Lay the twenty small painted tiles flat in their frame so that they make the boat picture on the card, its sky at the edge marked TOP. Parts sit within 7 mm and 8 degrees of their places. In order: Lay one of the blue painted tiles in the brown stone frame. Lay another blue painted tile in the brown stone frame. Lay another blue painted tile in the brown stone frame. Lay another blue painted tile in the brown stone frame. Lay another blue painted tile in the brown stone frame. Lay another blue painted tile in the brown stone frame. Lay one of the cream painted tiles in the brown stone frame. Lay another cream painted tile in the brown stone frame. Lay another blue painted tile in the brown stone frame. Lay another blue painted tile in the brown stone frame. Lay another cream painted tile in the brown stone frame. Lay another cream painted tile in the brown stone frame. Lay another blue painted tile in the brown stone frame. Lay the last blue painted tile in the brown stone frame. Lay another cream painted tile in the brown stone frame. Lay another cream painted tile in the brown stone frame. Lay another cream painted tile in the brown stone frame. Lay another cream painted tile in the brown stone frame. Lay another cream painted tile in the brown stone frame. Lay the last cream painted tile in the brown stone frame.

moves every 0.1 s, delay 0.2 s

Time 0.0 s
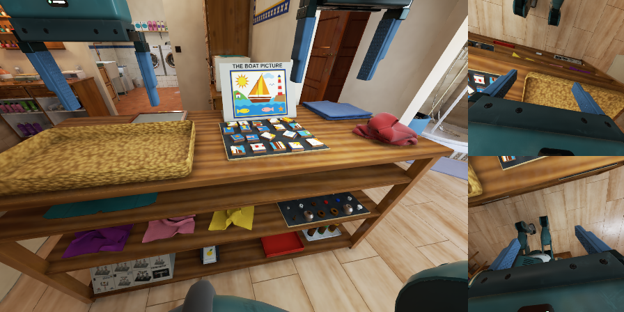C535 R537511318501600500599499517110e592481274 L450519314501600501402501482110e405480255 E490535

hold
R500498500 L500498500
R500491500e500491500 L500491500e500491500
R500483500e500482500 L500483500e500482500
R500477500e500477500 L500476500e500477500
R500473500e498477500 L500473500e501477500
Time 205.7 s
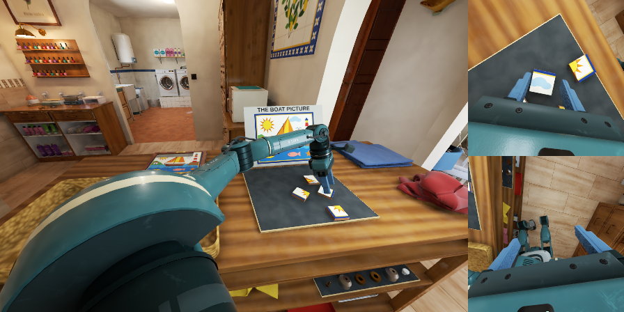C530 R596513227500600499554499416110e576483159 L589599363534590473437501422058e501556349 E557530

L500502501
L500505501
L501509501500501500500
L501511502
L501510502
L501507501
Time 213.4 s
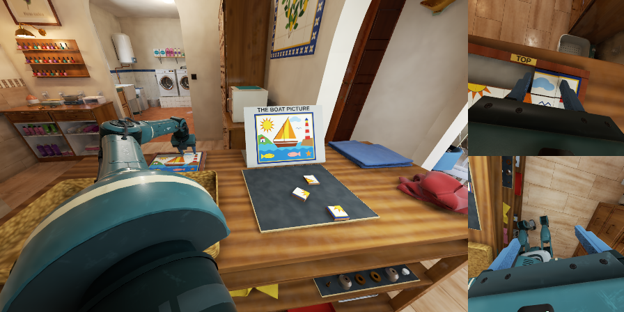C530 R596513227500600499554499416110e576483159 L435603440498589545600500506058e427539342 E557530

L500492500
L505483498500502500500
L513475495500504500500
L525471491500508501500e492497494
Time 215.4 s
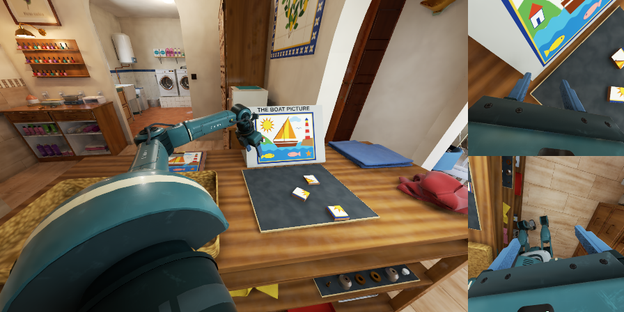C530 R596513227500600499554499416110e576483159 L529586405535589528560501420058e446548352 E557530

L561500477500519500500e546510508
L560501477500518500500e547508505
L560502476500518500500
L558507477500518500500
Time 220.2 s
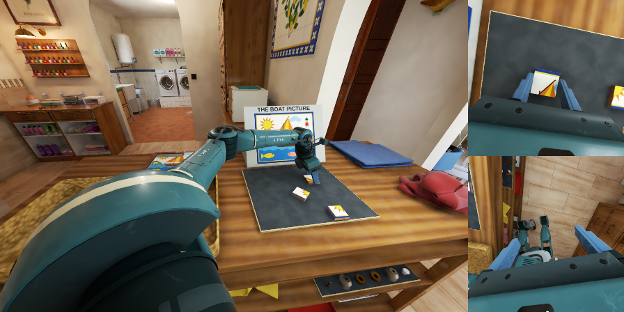C530 R596513227500600499554499416110e576483159 L583602384544590503506501400049e490547354 E557530

L468469512500491500500
L455474516500488500500
L445482520500485500500
L442488521500483500500
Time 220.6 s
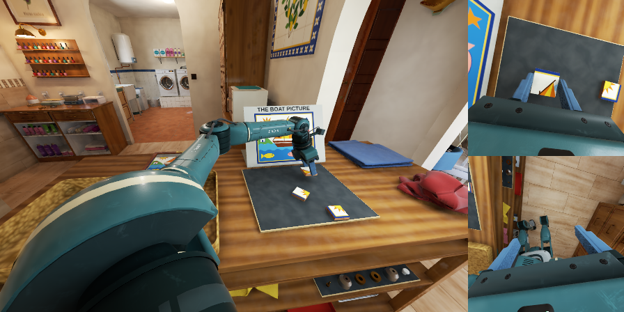C530 R596513227500600499554499416110e576483159 L573591388543590508515501401049e478543356 E557530

L440494522500483500500
L440497522500483500500
L439500522500483500500
L439500522500483501500
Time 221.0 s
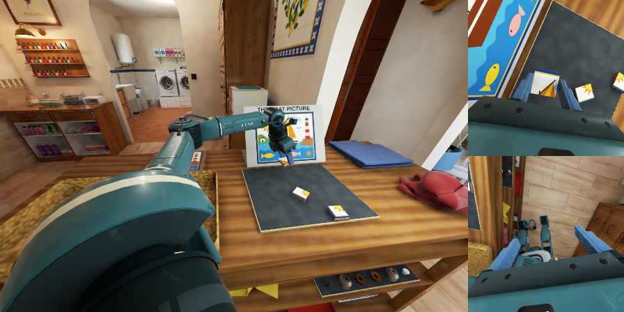C530 R596513227500600499554499416110e576483159 L549587397541589518538501408049e456542355 E557530

L439500522500483501500
L440500521500483500500
L440500521500483500500
L439500521500483500500
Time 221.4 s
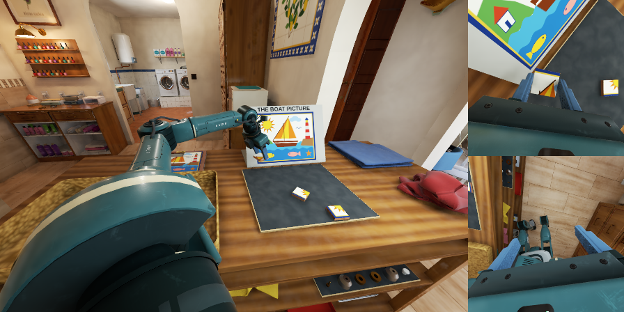C530 R596513227500600499554499416110e576483159 L523587406535589527560501420049e439543349 E557530

L439500521500483500500
L439500521500483500500
L439500521500482500500
L439500520500483500500
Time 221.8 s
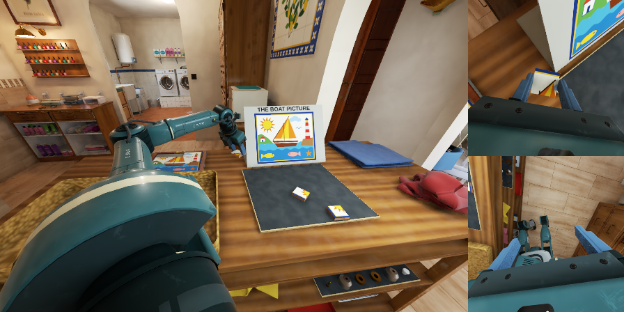C530 R596513227500600499554499416110e576483159 L498587414528589535578500437049e427543343 E557530

Re500499500 L439500520500483500500e485503488
L439500520500483500500e489504491
L439500520500483500500e492503493
L439500520500483501500
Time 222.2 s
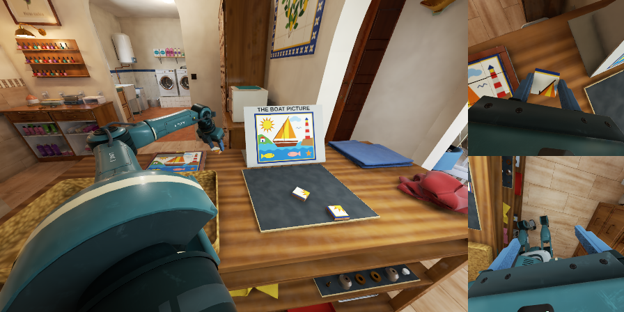C530 R596513227500600499554499416110e576483159 L472588423519589541591500459049e421544337 E557530

L438501520500482500500
L440503520500483500500
L442508519500484500500
L446514518500485500500
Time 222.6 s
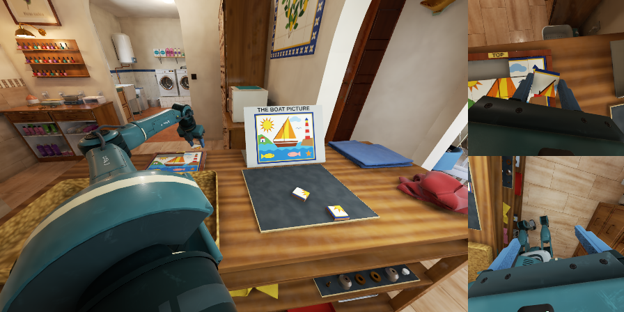C530 R596513227500600499554499416110e576483159 L446588432508590544599499483049e420544336 E557530

L458521514501488500500
L470524510501491501500
L484520506500495501500
L494514503
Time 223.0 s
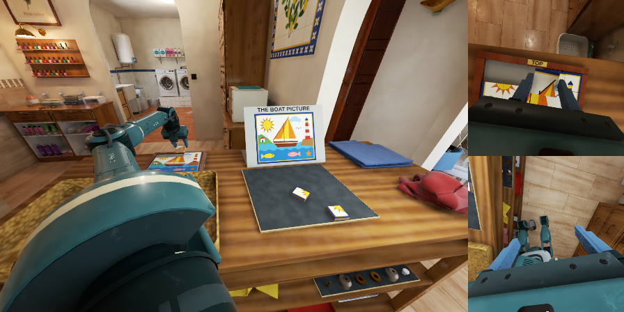C530 R596513227500600499554499416110e576483159 L425595438499589545600499503049e423544339 E557530

L499507501
hold
L501500499
hold
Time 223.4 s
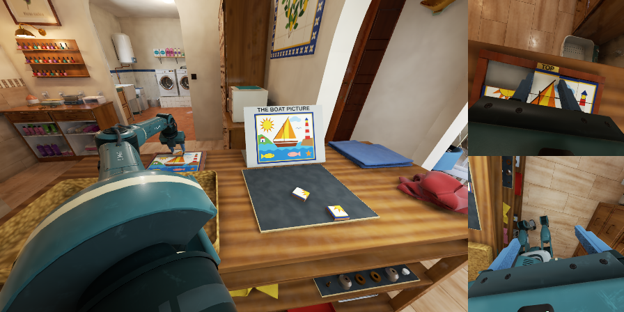C530 R596513227500600499554499416110e576483159 L422600439497590544600500506049e424544340 E557530

hold
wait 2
L500501500
L500502499
L501504498
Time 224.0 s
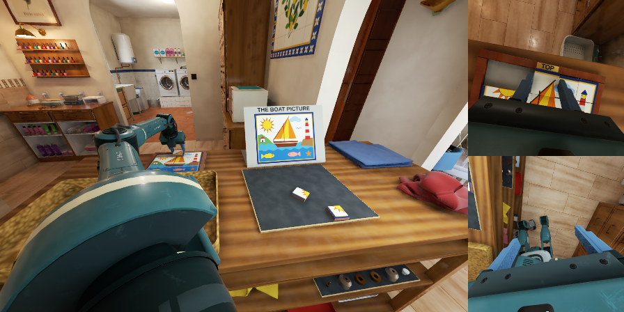C530 R596513227500600499554499416110e576483159 L422600439498590544600500506049e424544340 E557530

L501505498
L501505498
L500504499
L500504500
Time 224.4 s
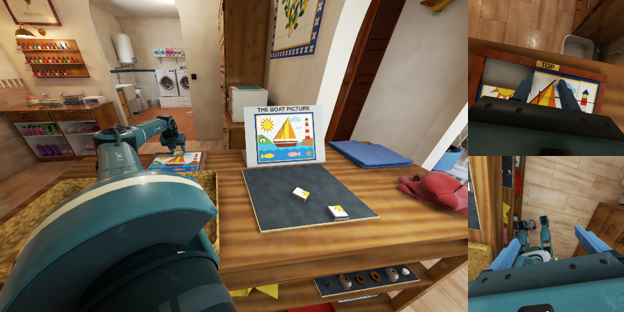C530 R596513227500600499554499416110e576483159 L423602438498590544600500506049e423544340 E557530

L500503500
L501502500
L501500500
L502500500
